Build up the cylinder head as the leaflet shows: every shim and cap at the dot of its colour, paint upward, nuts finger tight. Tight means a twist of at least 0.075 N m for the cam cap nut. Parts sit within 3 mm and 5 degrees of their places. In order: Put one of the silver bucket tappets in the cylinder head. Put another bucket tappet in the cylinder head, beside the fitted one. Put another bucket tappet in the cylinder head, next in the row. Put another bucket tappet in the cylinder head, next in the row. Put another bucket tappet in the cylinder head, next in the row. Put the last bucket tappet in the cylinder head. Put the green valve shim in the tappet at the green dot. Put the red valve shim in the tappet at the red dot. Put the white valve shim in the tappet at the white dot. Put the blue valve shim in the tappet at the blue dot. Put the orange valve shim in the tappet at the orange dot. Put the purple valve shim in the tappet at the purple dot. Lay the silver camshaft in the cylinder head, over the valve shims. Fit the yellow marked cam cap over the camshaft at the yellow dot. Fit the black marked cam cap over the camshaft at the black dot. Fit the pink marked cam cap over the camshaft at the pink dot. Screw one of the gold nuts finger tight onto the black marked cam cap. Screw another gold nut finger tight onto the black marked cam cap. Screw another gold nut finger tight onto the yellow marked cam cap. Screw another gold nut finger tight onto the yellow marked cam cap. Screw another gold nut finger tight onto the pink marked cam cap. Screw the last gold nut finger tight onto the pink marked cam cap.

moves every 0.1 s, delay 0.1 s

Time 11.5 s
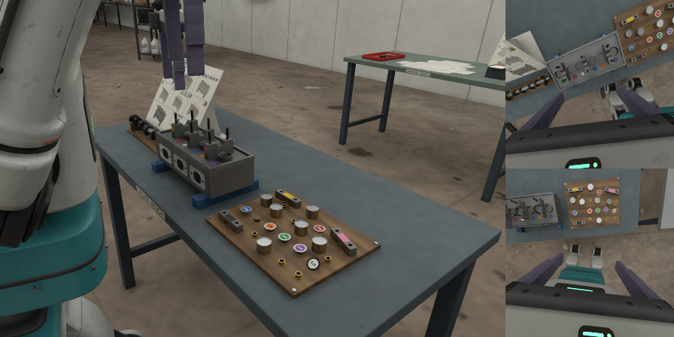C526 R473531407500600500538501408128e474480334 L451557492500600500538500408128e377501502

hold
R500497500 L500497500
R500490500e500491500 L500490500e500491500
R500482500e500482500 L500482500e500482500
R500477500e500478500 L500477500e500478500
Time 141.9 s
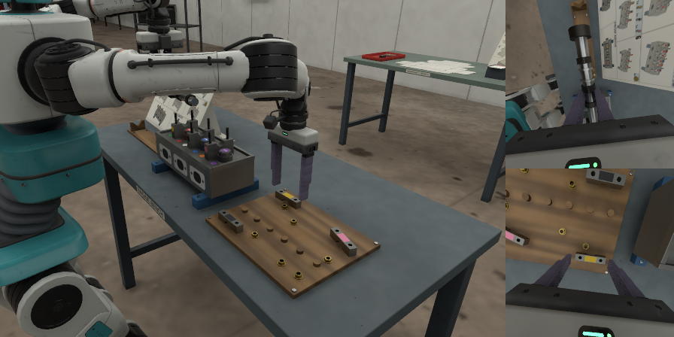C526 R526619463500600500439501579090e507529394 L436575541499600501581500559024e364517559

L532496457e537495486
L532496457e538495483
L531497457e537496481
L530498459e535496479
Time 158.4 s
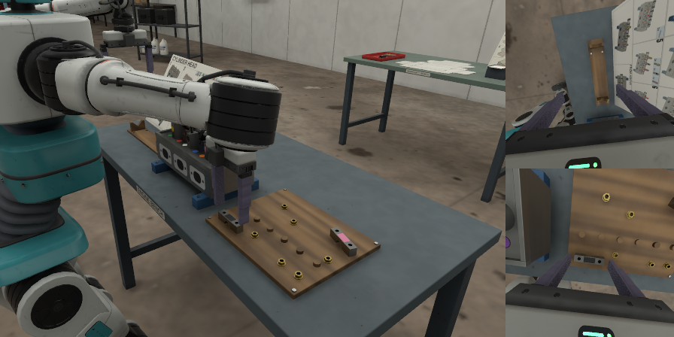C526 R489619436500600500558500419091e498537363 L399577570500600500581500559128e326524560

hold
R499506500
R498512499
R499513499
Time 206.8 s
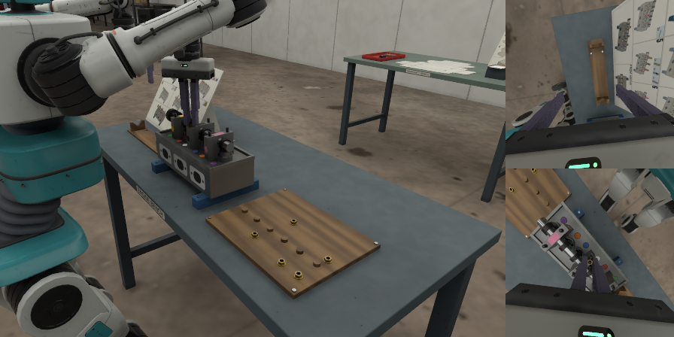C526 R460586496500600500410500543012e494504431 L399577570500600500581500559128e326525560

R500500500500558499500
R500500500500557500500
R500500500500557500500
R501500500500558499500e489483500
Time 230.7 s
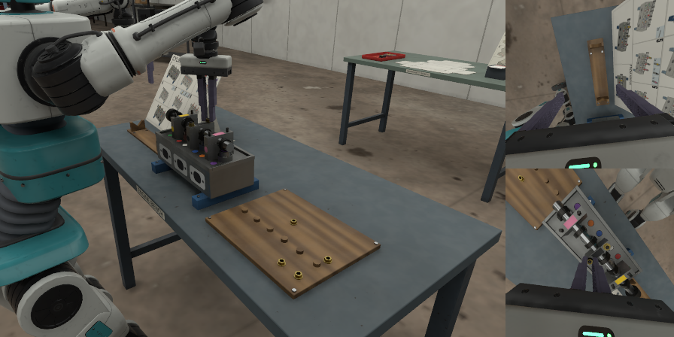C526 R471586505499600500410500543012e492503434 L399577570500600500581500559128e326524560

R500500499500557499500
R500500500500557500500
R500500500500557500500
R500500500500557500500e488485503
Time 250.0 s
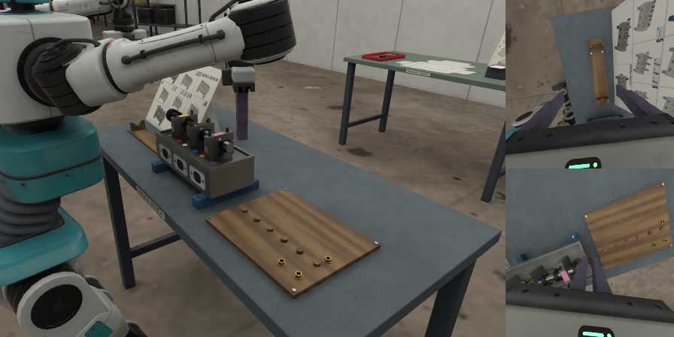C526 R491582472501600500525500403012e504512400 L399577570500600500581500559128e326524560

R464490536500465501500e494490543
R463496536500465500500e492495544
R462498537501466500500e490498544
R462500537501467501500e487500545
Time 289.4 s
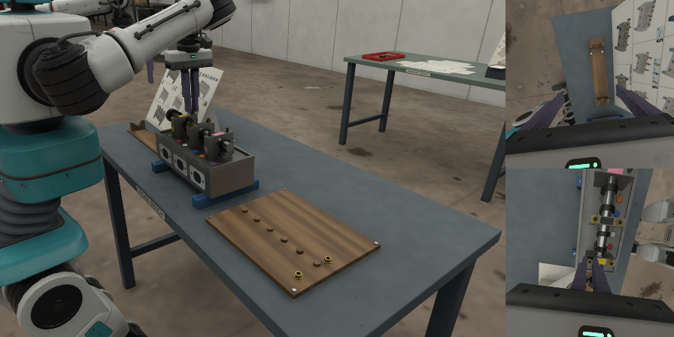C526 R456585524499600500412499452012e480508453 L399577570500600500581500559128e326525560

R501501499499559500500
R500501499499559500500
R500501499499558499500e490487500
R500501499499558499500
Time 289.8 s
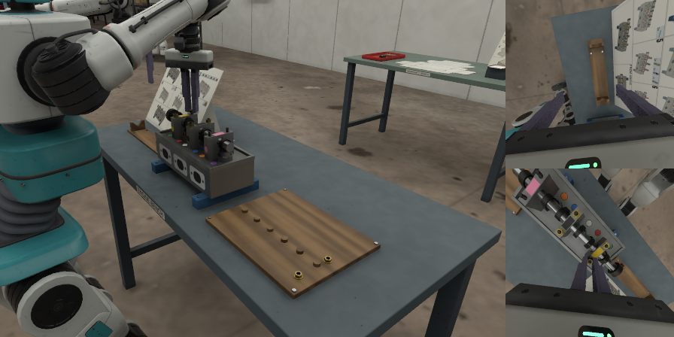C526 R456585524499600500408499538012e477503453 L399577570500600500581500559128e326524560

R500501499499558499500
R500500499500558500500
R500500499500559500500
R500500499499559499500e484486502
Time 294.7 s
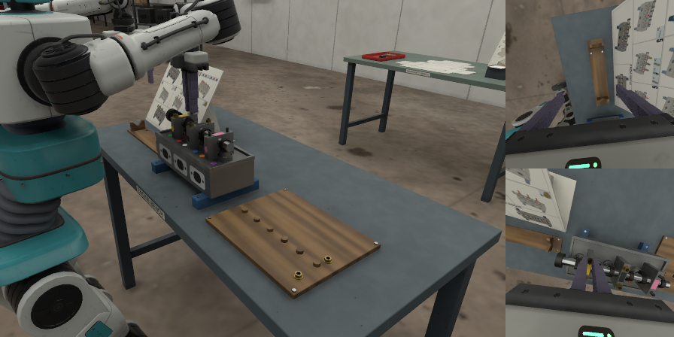C526 R456585524499600500549500413012e483515453 L399577570500600500581500559128e326524560

R501500500500557499500
R501500500500557500500
R501500500500557500500
R501500500500558500500e495489500
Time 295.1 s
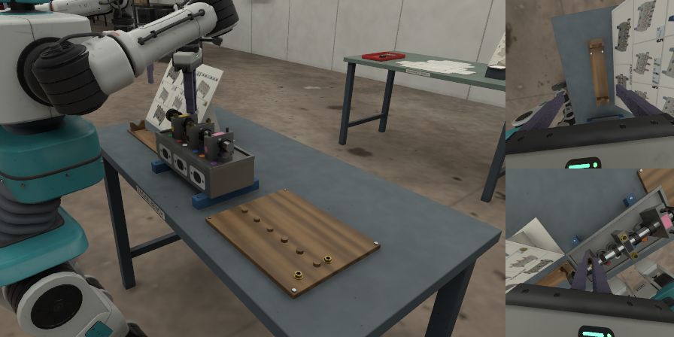C526 R456585524499600500465500406012e481511453 L399577570500600500581500559128e326525560

R501500500500558500500
R501500499500557499500
R501500499499557499500
R501500499499557500500
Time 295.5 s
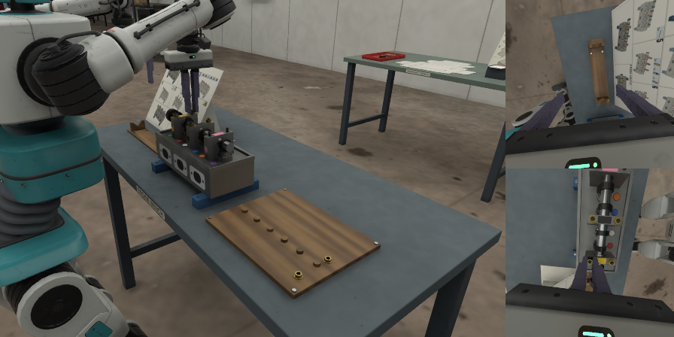C526 R456585524499600500406500467012e479507453 L399577570500600500581500559128e326525560

R500500499500557499500
R500500499500557499500e491486500
R500500499500558500500
R500500499499558500500
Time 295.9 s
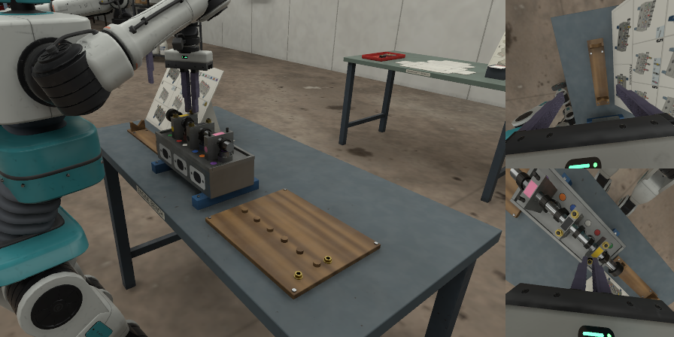C526 R456585524499600500409499541012e477503453 L399577570500600500581500559128e326525560

R500500499499557500500
R500500499500557500500
R500500499500557499500
R500500499499557499500e485487503
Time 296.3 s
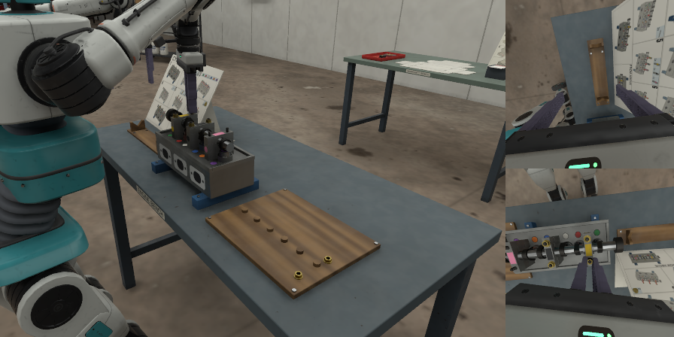C526 R456585524499600501484499599012e472497453 L399577570500600500581500559128e326525560

R500500499499557500500
R500500500499553500510
R500500500499533500507
R500500500500512500500
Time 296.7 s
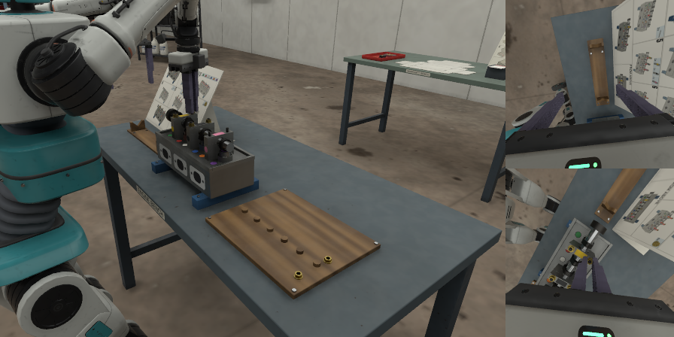C526 R456586524499600500560500580012e467493454 L399577570500600500581500559128e326525560

hold
R500500500500495500500
R500500500500475500500
R500500500500454500500
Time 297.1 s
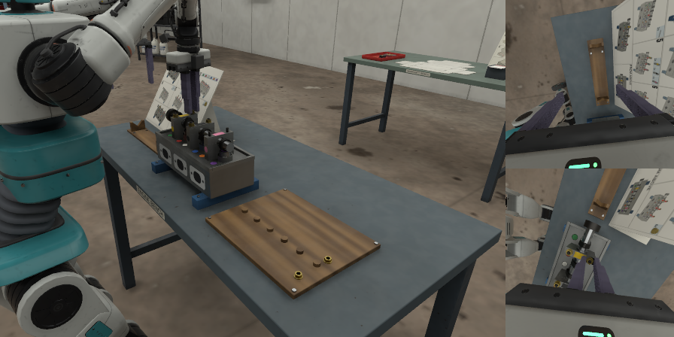C526 R456586524499600500561500579019e467493454 L399577570500600500581500559128e326525560

R500500500500445500500
R500500500500443500500
R500500500500442500500e509510500
R500500500500443500500
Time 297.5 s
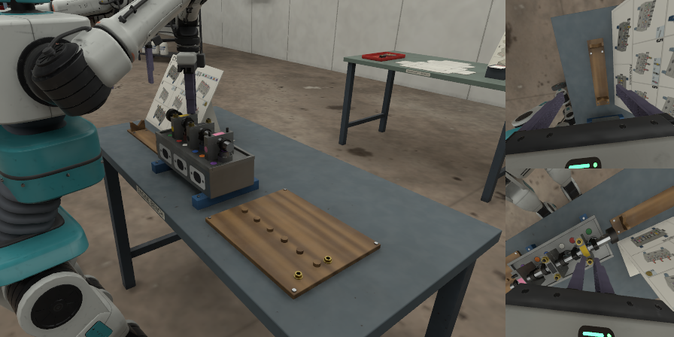C526 R456585524499600500478500597019e473499453 L399577570500600500581500559128e326525560

R500500500500443500500
R500501500500443500500
R500500500500443500500
R500500500500443500500
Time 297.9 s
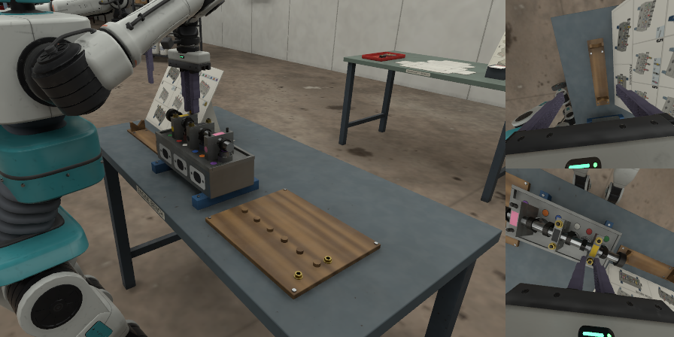C526 R456585524500600500417500555019e476503453 L399577570500600500581500559128e326525560

R500500500500443501500e506509500
R500500500500443501500
R500500500500443500500
R500501500500443500500
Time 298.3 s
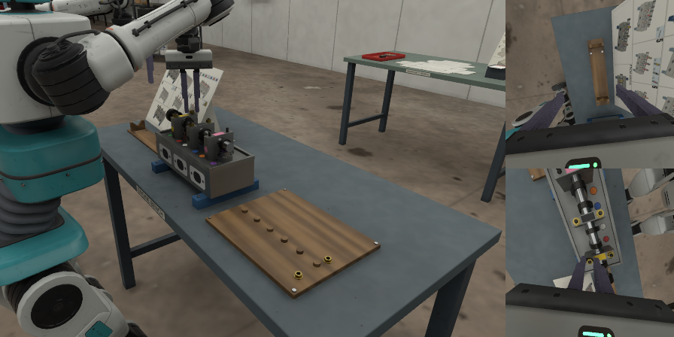C526 R456585524499600500404499472019e479507453 L399577570500600500581500559128e326524560

R500501500500443500500
R500500500500442500500
R500500500500442500500e502506500
R500500500500443500500
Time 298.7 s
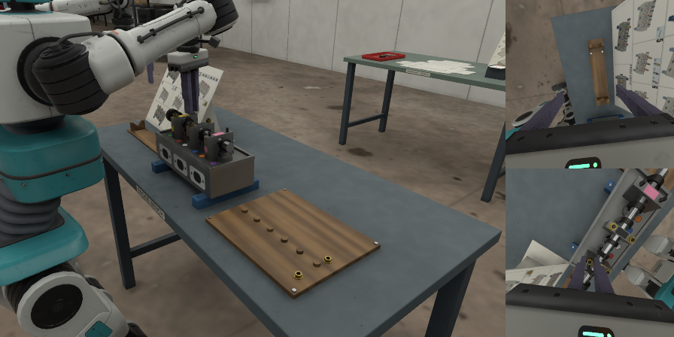C526 R456585524500600500471500404019e481512453 L399577570500600500581500559128e326525560

R501500500500443500500
R500500500499443500500
R500500500500443500500
R499500500500443500500
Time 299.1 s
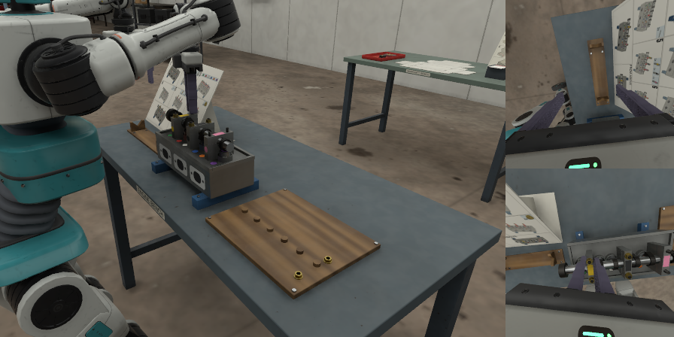C526 R457586524500600500545500411019e482515453 L399577570500600500581500559128e326525560

R500500500500443500500e501504501
R500501500499447500481
R500500500500467500500
R500500500500488500500
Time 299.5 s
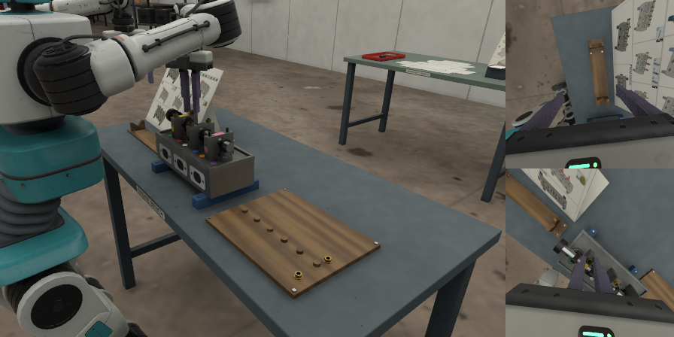C526 R456586524500600500598500480019e483518454 L399577570500600500581500559128e326525560

hold
hold
hold
hold
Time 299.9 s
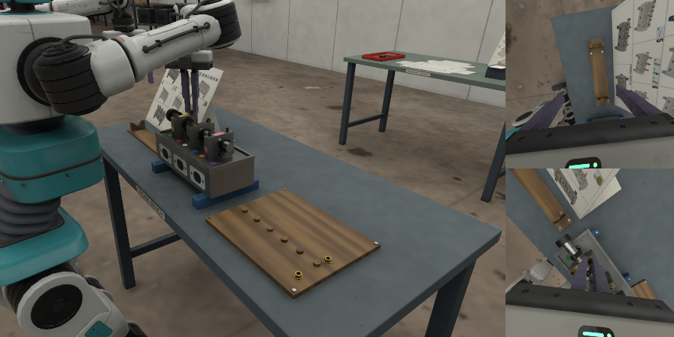C526 R456586524500600500599500485012e483518454 L399577570500600500581500559128e326525560

hold
R500500500500524500500
R500500500500549500500
R500500500500557500500
R501500500500557500500e497490500
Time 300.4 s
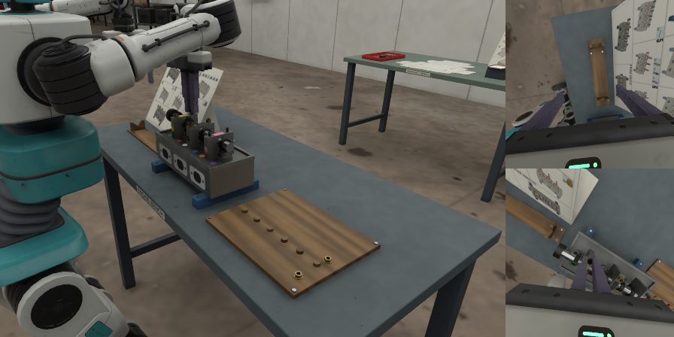C526 R456586524500600500574500433012e483516454 L399577570500600500581500559128e326525560

R501500500500557499500
R501500500500557499500
R501500500500557500500
R501500500500557500500
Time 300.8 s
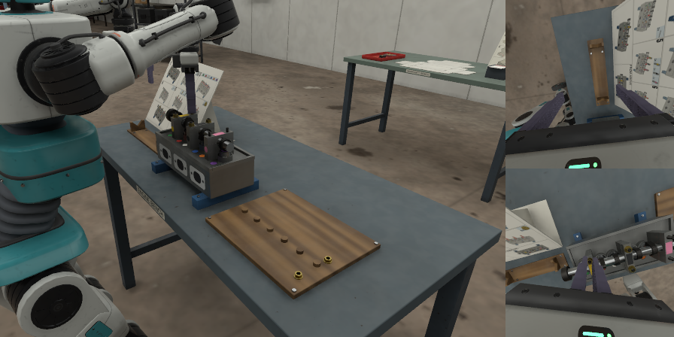C526 R456586524499600500497500400012e482513453 L399577570500600500581500559128e326525560

R501500500500558500500
R501500500500558499500
R501500500500557499500e494488500
R501500500500557500500
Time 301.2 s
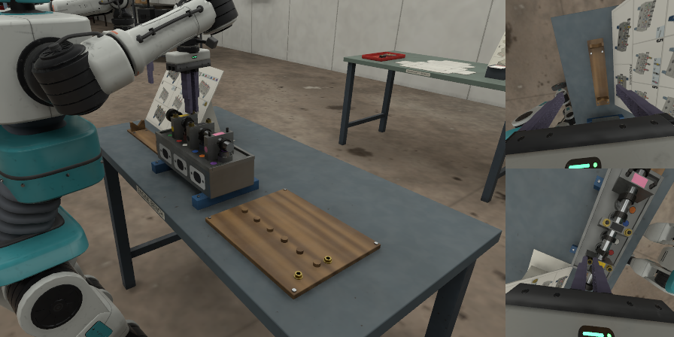C526 R456586524500600500421500438012e480509453 L399577570500600500581500559128e326525560

R501500500500557500500
R500500500500557499500
R500500500500558499500
R500500499500557500500e493488500
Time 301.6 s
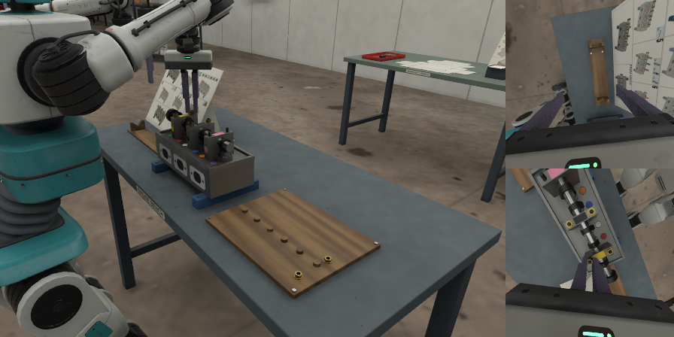C526 R456586524500600500400500510012e479506453 L399577570500600500581500559128e326525560

R500500499500557500500
R500500499499557500500
R500500499499557500500
R500500500500557500500e489487501
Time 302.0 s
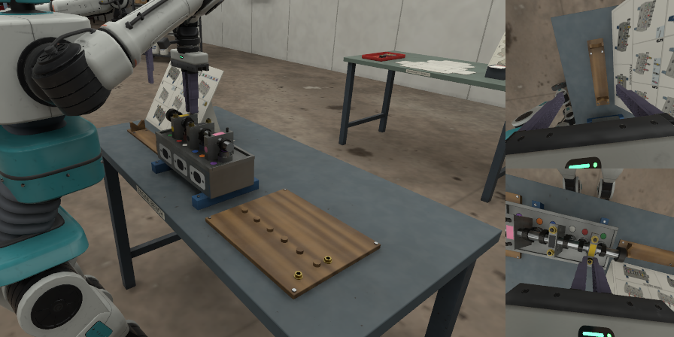C526 R456586524499600500453500588012e475500453 L399577570500600500581500559128e326525560

R500500500500557499500
R500500499499557499500
R500500499499558500500
R500500500500554500510
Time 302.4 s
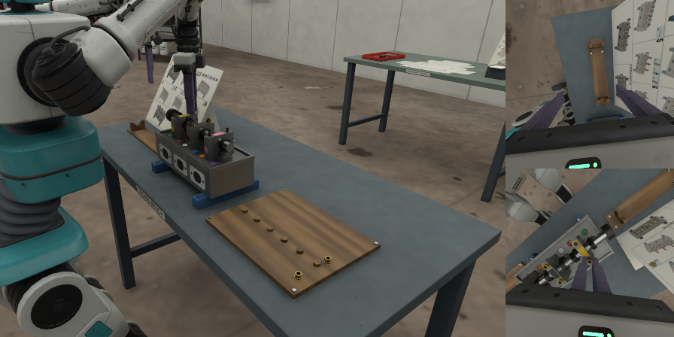C526 R456586524499600500538500593012e469495453 L399577570500600500581500559128e326525560

R500500500500533499507
hold
R500500500499501500500
hold
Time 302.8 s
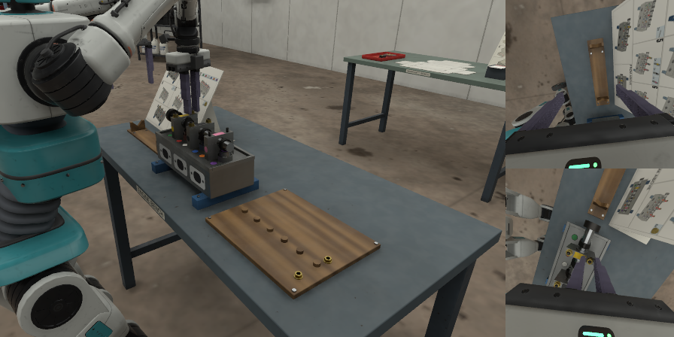C526 R456586524500600500563500578019e467493454 L399577570500600500581500559128e326525560

R500500500
R500500500500496500500
R500500500500476500500
R500500500500454500500
